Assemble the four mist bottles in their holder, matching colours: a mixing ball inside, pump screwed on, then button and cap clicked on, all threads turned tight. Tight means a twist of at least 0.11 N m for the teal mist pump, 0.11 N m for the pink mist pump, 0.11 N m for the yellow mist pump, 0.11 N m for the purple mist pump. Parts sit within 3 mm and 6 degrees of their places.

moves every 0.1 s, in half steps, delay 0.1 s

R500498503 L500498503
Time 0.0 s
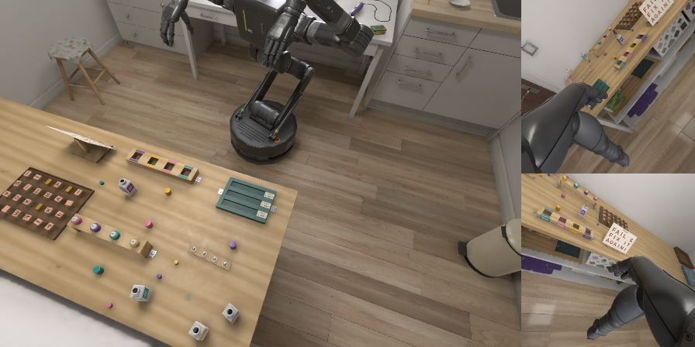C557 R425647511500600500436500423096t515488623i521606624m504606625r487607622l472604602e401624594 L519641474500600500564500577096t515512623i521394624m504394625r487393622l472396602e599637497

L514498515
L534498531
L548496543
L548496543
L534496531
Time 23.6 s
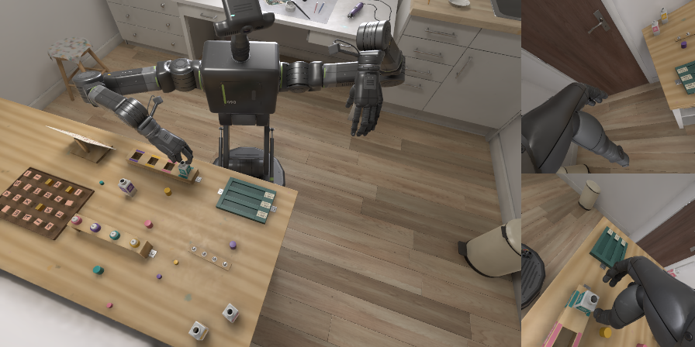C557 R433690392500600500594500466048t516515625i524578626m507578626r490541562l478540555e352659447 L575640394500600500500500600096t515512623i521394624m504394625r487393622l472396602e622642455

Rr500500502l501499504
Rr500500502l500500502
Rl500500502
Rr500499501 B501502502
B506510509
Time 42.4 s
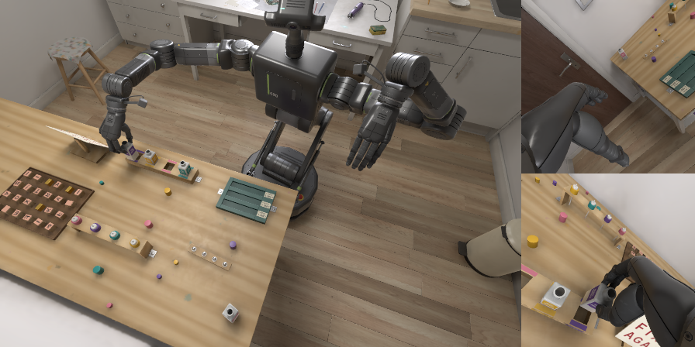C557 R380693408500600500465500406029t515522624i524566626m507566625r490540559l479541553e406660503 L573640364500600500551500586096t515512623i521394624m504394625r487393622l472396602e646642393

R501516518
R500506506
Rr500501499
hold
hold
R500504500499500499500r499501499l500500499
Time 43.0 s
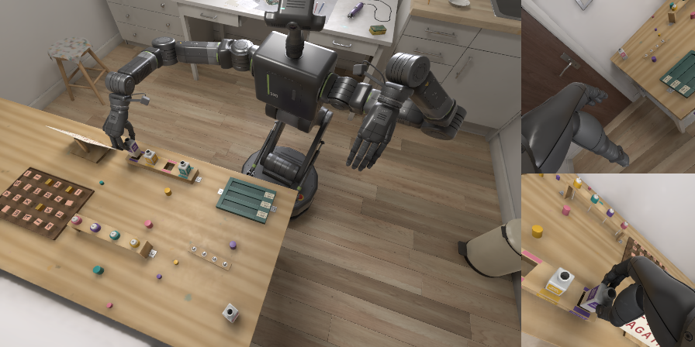C557 R380696412500600500466500406029t515522624i524566626m507566625r490542557l478542551e406661509 L573640364500600500551500586096t515512623i521394624m504394625r487393622l472396602e646642393

R500510500497500497500
R500520500
R500526500499500499500
R501528501
R501526501e501502504
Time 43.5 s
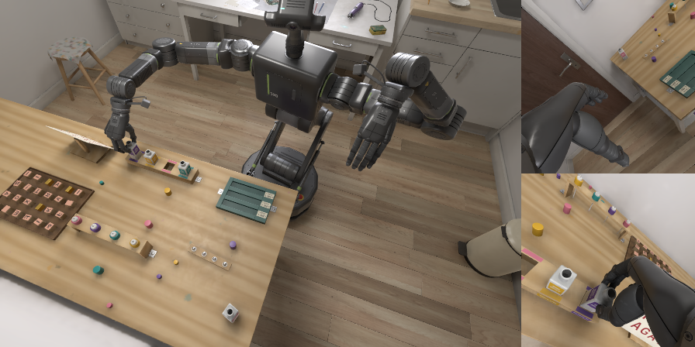C557 R379701412502600499466500406029t515522624i524566626m507566625r489542556l478542551e406662510 L573640364500600500551500586096t515512623i521394624m504394625r487393622l472396602e646642393

R501522501e500496503
R501518501e501502504
R501510501e500504500
hold
hold
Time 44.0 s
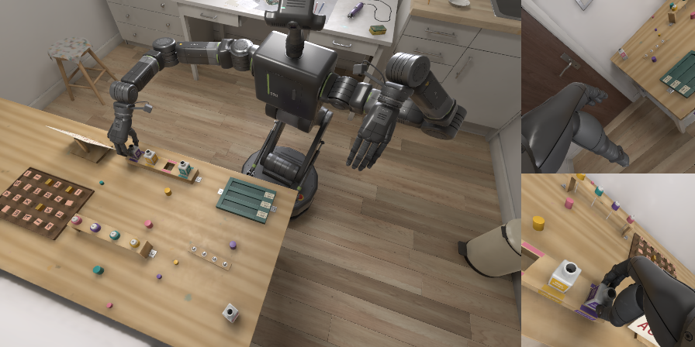C557 R380705412502600499466500406029t515522624i524566626m507566625r489542556l478542551e406663510 L573640364500600500551500586096t515512623i521394624m504394625r487393622l472396602e646642393

hold
Rt502514497i499493498m499493498
Rt500505499i500498499m500498499
R500496500t500499500i500501500m500501500
R500492500t500499500i500501500m500501500
R501476501t500498500i500502500m500502500
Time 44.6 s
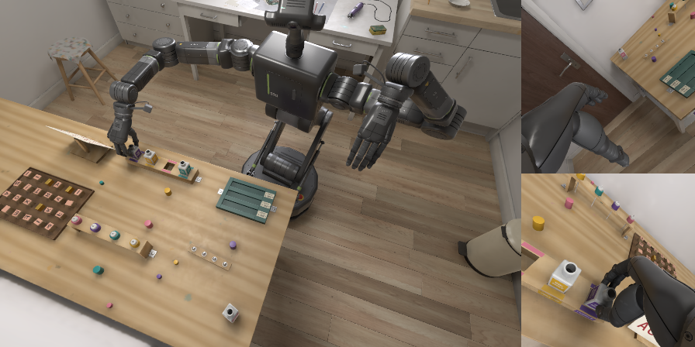C557 R379705412502600499466500406032t515521624i524567626m506568626r489542556l478542551e406663510 L573640364500600500551500586096t515512623i521394624m504394625r487393622l472396602e646642393

R501460501t500498500i500502500m500502500
R501444501t500495500i500507500m500507500r500499501l500499501
R501438501501500501500t500494500i500509500m500509500r501497503
R501442501t500497500r500498506l500499504
R501456501501498501500r500499505l501499503
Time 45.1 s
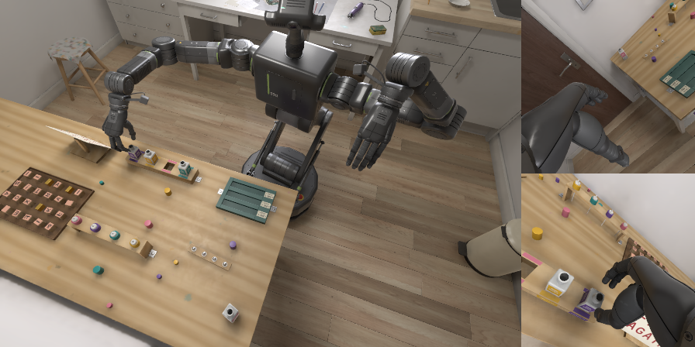C557 R379694412501600499466500406046t515515624i524576626m506576626r490540558l478541552e406661509 L573640364500600500551500586096t515512623i521394624m504394625r487393622l472396602e646642393

R500474500t500501500l501499506
R500490500501500501500r500500502
Rr500500502l501500504
R501498501r500500502
Rr500500502
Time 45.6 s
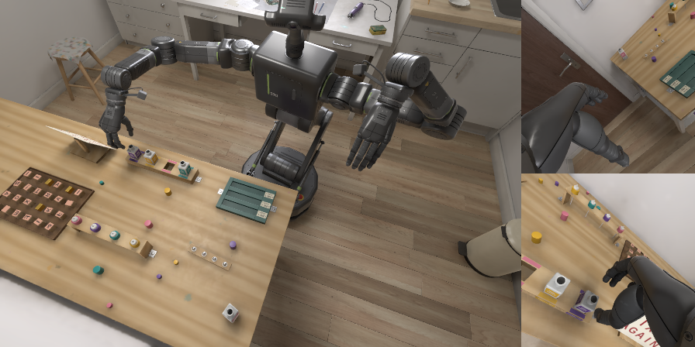C557 R379690412500600500466500406048t515516624i524578626m506578626r490540564l479539559e406659508 L573640364500600500551500586096t515512623i521394624m504394625r487393622l472396602e646642393

Rr500500502
B500500501
B503502508
B507507520
B513512535
B517516549
B521520560
